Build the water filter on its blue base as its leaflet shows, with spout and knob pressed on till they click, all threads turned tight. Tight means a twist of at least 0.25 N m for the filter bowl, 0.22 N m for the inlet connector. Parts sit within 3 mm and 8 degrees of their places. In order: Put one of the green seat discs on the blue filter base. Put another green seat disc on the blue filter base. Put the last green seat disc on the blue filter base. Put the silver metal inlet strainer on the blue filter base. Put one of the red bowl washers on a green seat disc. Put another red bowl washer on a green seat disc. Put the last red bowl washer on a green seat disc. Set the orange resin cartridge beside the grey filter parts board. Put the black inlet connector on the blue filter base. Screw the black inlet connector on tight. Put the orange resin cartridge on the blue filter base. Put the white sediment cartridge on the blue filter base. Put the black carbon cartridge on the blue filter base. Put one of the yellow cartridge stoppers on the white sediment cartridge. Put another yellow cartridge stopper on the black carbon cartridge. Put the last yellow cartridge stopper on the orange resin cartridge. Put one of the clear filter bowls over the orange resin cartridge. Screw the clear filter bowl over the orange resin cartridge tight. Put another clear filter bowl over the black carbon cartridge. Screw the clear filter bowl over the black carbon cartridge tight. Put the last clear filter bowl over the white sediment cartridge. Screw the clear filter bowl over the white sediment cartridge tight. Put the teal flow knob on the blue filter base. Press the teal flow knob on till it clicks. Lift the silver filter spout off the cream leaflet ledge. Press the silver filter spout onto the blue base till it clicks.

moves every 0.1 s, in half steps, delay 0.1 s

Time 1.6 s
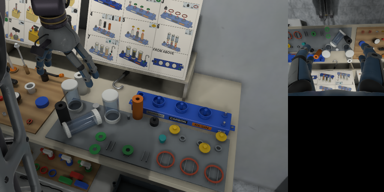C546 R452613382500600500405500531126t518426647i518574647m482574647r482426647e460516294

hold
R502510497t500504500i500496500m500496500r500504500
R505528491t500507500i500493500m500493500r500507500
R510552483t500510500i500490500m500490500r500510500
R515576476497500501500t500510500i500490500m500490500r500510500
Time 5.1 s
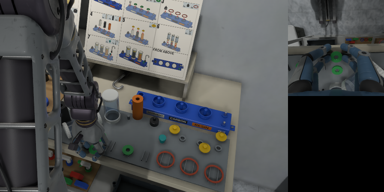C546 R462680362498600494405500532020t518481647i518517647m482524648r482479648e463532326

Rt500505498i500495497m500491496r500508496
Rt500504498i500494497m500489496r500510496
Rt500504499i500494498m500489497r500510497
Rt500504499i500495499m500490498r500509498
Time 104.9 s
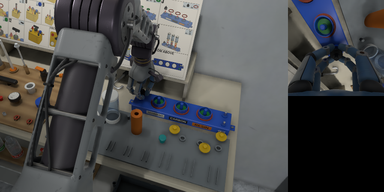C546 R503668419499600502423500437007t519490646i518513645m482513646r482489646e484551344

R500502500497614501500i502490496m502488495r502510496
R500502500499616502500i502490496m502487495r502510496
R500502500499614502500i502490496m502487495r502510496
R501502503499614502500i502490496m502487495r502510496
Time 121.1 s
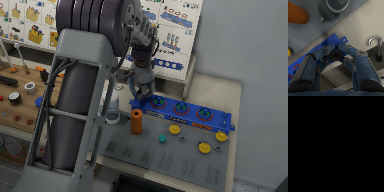C546 R503670419499600501445498584007t519490646i518513646m482511645r482489645e484552345

R501498503499616502500
R502498501499614502500
R502498501499614502500
R501498503499614502500m500485493
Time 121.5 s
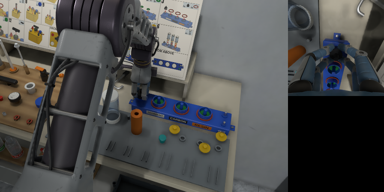C546 R503670419499600501529499596007t519489646i518512646m482511645r482489646e484552345

R501498503499614502500
R502498501499614502500
R502498501499614502500
R501498503499614502500
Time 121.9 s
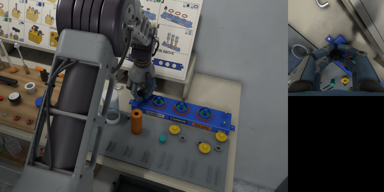C546 R503670419498600501592501540007t519489646i518512646m482511645r482489646e484552345

R501498503499614502500
R501498503499614502500
R502498501497614501500
R502498501497614501500
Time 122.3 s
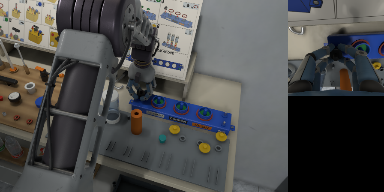C546 R503670419498600501585502447007t519489646i518512646m482511645r482489646e484552345

R502498501500614500500
R502498501500612500500
R502498501499592502500m501485494r501518491
R502498501499564502500
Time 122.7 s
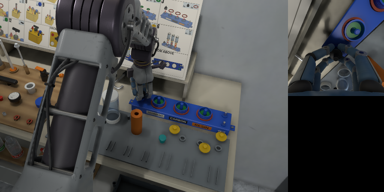C546 R503670419498600502522502402006t519489646i518512646m482511645r482489646e484552345

R502498501500534500500
hold
R502498501500502500500
hold
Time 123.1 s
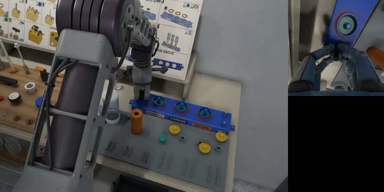C546 R503670419499600501506502400006t519490646i518512646m482512646r482489646e484552345

hold
R502498501500498500500t499509496i501487495m501488496r501514494
R502498501500496500500t500503499i500495499m500496499r500505499
Rt500499500i500500499m500500499r500499500
R502498501500496500500i500500499m500500499
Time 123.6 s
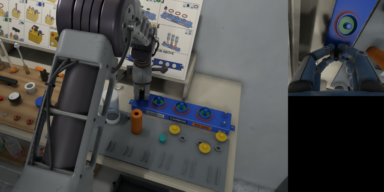C546 R503670419499600501507501400008t519489646i518513646m482513646r482488646e484552345

Ri500500499m500500499r500500499
R502500501500492500500t500499500m500501500r500500499
R502500501501472498500t500497500i500502500m500503500r500497500
R503498499503448499500t499491500i500506500m500507500r500492500
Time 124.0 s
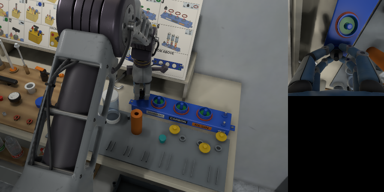C546 R503670419499600501512501401011t519488646i518515646m482514646r482487646e484553345

R503498499503418499500t499489500i500508500m500509500r500491500
R503500499501396498500t499494500m500509500r500494500
R500502500501386498500i500502501m500504501
R500500500501384498500i500499501m500500501
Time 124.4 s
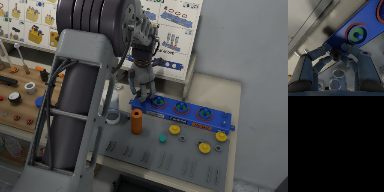C546 R503670419499600501570502429029t518478646i518523646m482523646r482479646e484552345

R500500500503386499500i500498500
R498500499503386499500m500498500
R500500500501384498500
R500500500501384498500
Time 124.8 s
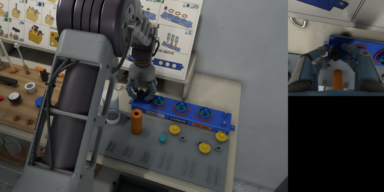C546 R503670419499600502600501497027t518478646i518521647m482522647r482478646e484552345

R500500500503386499500
R500500500503386499500
R500500500501386498500
R500500500501386498500
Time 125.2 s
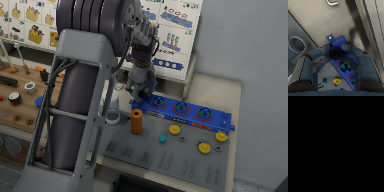C546 R503670419499600502567500575026t518478646i518521646m482522647r482478646e484552345

R500500500503386499500
R500500500503384499500
R500500500501384498500
R500500500501386498500
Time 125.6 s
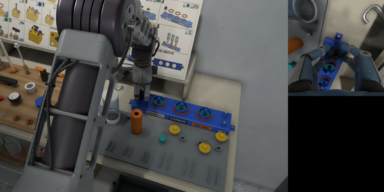C546 R503670419498600502475498597026t518478646i518521646m482522647r482478646e484552345

R500500500501386498500
R500500500501386498500
R500500500503386499500
R500500500503386499500
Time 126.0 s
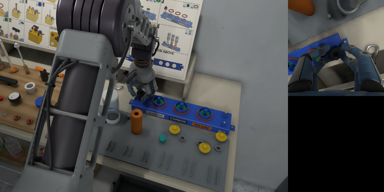C546 R503670419499600501415498553026t518478646i518521646m482522647r482478646e484552345

R500500500501384498500
R500500500501388498500
R500500500503410499500
R500500500503436499500
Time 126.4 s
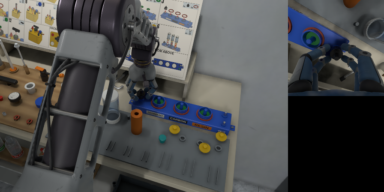C546 R503670419498600501407499462026t518478646i518521646m482522647r482478646e484552345

R500500500501466498500
R500500500500488500500
hold
hold
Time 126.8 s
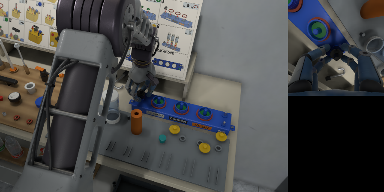C546 R503670419498600502418500442026t518478646i518521646m482522647r482478646e484552345

R500500500500502500500t500501500i500499500m500498500
R500500500500504500500t500504500i500496500m500495500r500504500
R500500500500506500500m500495500
R500500500500510500500t500504500i500496500m500495500
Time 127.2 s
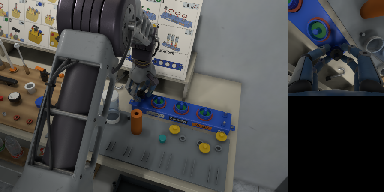C546 R503670419498600502417500444024t518480646i518520646m482520647r482479646e484552345

R500500500500528500500t500504500i500496500m500495500r500504500
R500500500498550499500t500504500i500496500m500495500
R500500500497580501500t500504500i500501500m500499499r500504500
R500500500499604502500t500502500i500502500m500500499r500504500
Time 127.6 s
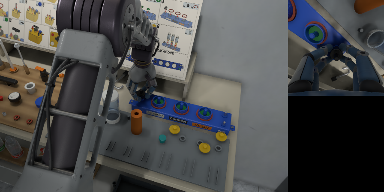C546 R503670419499600501405499470014t518485646i518515646m482516647r482484646e484552345

R500500500499614502500t500499500
R499500502499616502500r500504501
R499502502497616501500t500502500i500499500m500499500r500499500
R500502500497610501500t500510497i500488496m500488496r500510496
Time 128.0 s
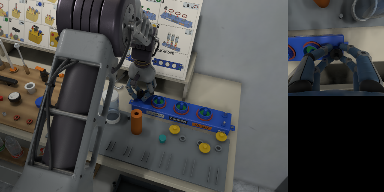C546 R503670419499600502410498543017t518484647i518517647m482516646r482488646e484552345

R500502500499582502500t500518492i500477490m500478490r500520489
R500500500499554502500t500522489i500472486m500473486r500526486
R500500500499540502500m500479489r500523487
R498498499500536500500t500521490i500472486r500521489
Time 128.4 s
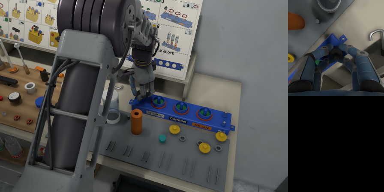C546 R503671419499600501453499588012t519486646i518514646m482508644r482493644e484553345

R497498501500536500500i500473486m500483491r500520489
R497498501500536500500
R497498501500536500500
R497498501500536500500
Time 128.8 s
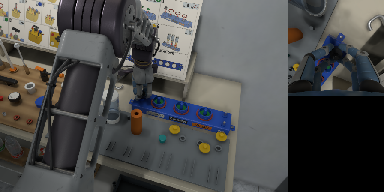C546 R503671419499600501483499598011t519487646i518514646m482507643r482494644e484553345

R497498501500536500500
R499498502500536500500
R498498503500536500500
R498498503500536500500
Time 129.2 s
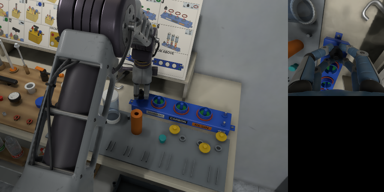C546 R503671419499600501510499599011t519487646i518514646m482507643r482494644e484553345

R498498503502536501500m501484492r501519490
R498498503502536501500
R498498503500536500500
R498498503500536500500
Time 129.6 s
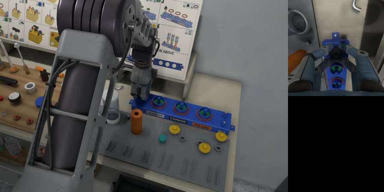C546 R503671419499600501537499593011t519487646i518514645m482506643r482494644e484552345

R498498503500536500500
R498498503500536500500
R498498503502536501500t498521490i501472486m501484493r501519490
R500498504502536501500
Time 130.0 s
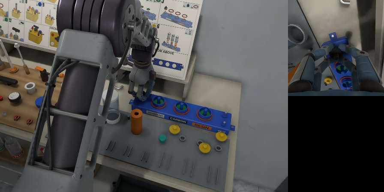C546 R503671419499600501559500581011t519487646i518514645m482506643r482494644e484553345

R499498506499538502500i501472485m501485492r501519490
R499498506499538502500
R499498506500536500500
R500498504502536501500
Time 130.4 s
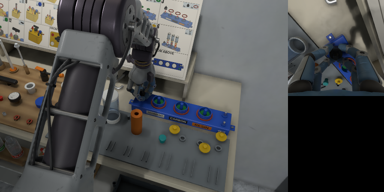C546 R503671419498600501581501558011t519486646i518514645m482506644r482494644e484553345

R500498504502536501500i501473485m501485492r501519490
R499498506500536500500i501473485m501485492r501518490
R499498506500536500500i501473485m501485492r501518490
R499498506502536501500i501473486m501485492r501517491
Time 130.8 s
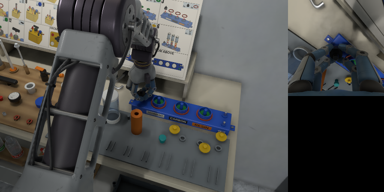C546 R503671419498600500594501535011t519486646i518513645m482507644r482495644e484553345

R500498507503528499500t499522489i501473486m501485492r501516491
R500500500500496500500i501473486m501485493r501515492
Ri501473486m501485492r501515492
Ri501472486m501485493r501515492
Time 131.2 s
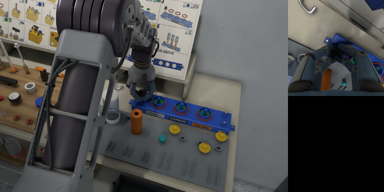C546 R503671419498600501597501525011t518486646i518514645m482507644r482496644e484552345

R500500500500502500500i501472486m501485493r501515492
Ri501472486m501485493r501515492
Rt499519491i501476488m501487494r501513493
Rt500508497i501489496m501495498r501506498
Rt500499500i500500501m500501500r500499500
Ri500501500
hold
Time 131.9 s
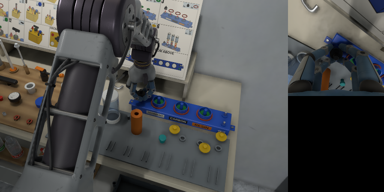C546 R503671419498600501596502527015t519485647i518515646m482508644r482494645e484552345

Rt500500499i500500499m500500499r500500499
Rt500499500i500502500m500502500r500498500
Rt500494499i500507500m500509500r500492500
Rt500490500i500512501m500516502r500482502
Rt500486500i500516501m500523503r500475502
Rt500493501i500510501m500514502
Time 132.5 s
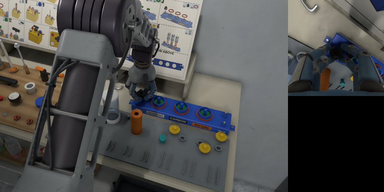C546 R503671418498600501596502526032t519476646i518524646m482519645r482483645e484552345

Rt500498500i500503500m500506501r500492501
Ri500498500r500500501
Ri500497500m500499500r500503500
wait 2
Ri500499500
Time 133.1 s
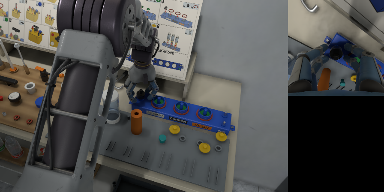C546 R503671419498600501596502526040t519472646i518528647m482528647r482472646e484552345

R500498500
hold
R500484500
R500466500
R498442487
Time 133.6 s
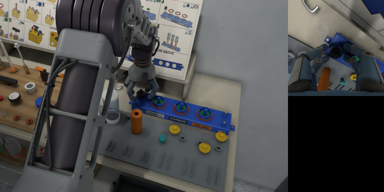C546 R503667418498600501596502526040t519472646i518528647m482528647r482472646e484551343

R497426470500498500500
R494432438501492498500
R492456406499488497500
R490478390499488497500
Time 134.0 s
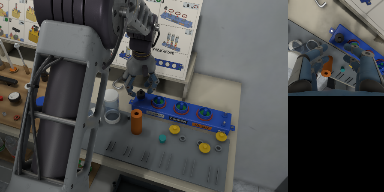C546 R501654405499600501595500531040t519472646i518528647m482528647r482472646e481537330

R490492390498488499500
R491502415498492499500
R494506445
R498508473
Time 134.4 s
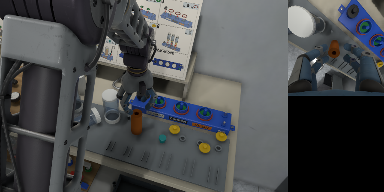C546 R499654387500600501593499537040t519472646i518528647m482528647r482472646e479528319

R501502491
hold
hold
R500516500498498499500
R500532500
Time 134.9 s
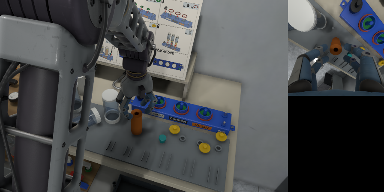C546 R499654386500600501593499537040t519472646i518528647m482528647r482472646e479528318

R499538502
R500534500
R500520500
hold
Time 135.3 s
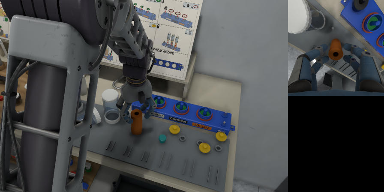C546 R499662386501600500593499538040t519472646i518528647m482528647r482472646e480531323

R500500500
hold
Rt500501500i500498500m500498500r500501500
Rt500505500i500495500m500495500r500504500
hold
Rt500505500i500495500m500495500r500504500
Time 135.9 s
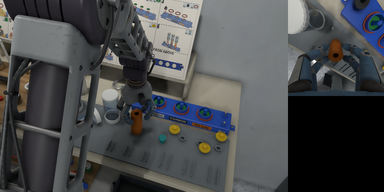C546 R499662386501600500593499538032t519476646i518524647m482525647r482475646e480531323

Rt500505500i500495500m500495500r500504500
Rt500505500i500495500m500495500r500504500
Rt500505500i500495500m500495500r500504500
Rt500505500i500495500m500495500r500504500
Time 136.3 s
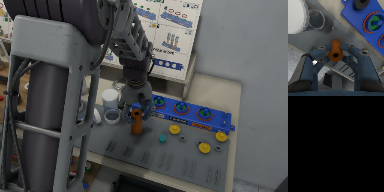C546 R499662386501600500593499538021t519481647i518519647m482519647r482479646e480531323

Rt499500500i500495500m500498500r500504500
Rt500499500i500498500m500501500r500504501
Ri500500499m500501500r500501501
Rt500509497i500491496m500490496r500508497
